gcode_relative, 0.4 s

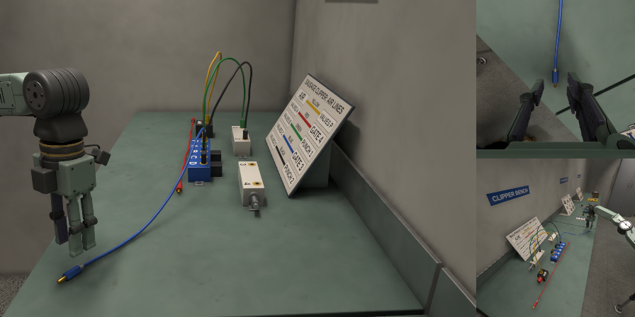R 705 -501 75, -3 -6 -100, 82 -57 1, 40. Base. Camera 934 -1074 452, 8 92 -38, 100 -8 2

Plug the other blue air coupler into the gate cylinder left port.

G91 G1 X-0.6 Y0.4 Z-3.0 A-0.4 B0.3 C0.0 S30.2
